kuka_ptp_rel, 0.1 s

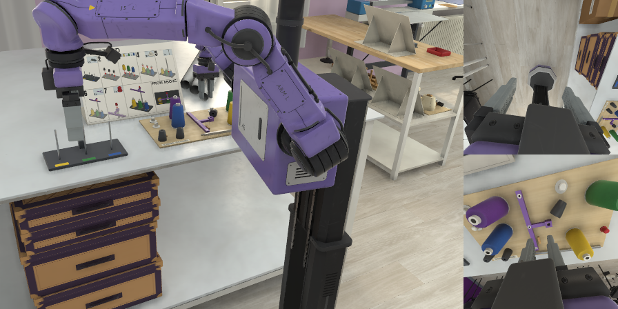R joints 140 42 -89 95 68 -72 -21, 62 -690 1002, 3 12 -99, -99 -14 -4, 26. L joints 151 -4 19 63 28 -107 53, 555 113 1288, 0 0 -100, 0 -100 0, 94. Torso joints 824. Base. Camera 532 1013 1689, -29 -83 -48, -95 31 4

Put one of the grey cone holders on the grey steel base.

R: PTP_REL {A1 0.64, A2 4.03, A3 -0.35, A4 -4.70, A5 0.12, A6 -3.25, A7 5.06}
R: GRIP(32.4)
L: PTP_REL {A1 0.04, A2 -0.13, A3 0.06, A4 -0.03, A5 0.06, A6 -0.05, A7 0.14}
